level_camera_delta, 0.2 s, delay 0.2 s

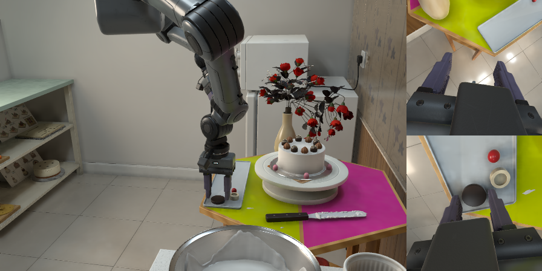R 27 524 975, 0 100 0, 97 0 -26, 45. L 75 371 1377, 35 78 -51, -82 0 -57, 70. Base. Camera 553, -1 33 94, 100 3 0

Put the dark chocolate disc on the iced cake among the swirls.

R500510500500500500500 L500500500 B500500500
